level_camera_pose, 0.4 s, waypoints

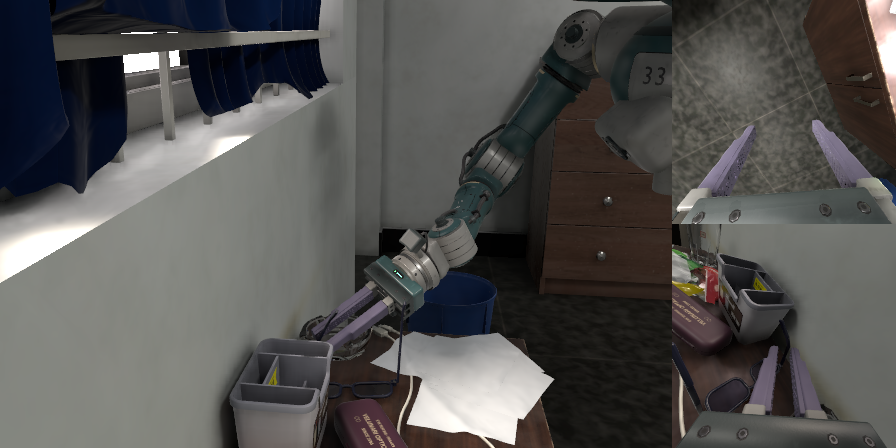R -13 391 782, -78 42 -46, -61 -36 71, 16. L 473 334 485, -3 100 -1, -86 -2 51, 80. Camera 465, 0 29 96, 100 0 0
R497598445422542454439464571016 L618584371497600499414498551080

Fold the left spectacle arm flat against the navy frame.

R498598447424546454437466570016
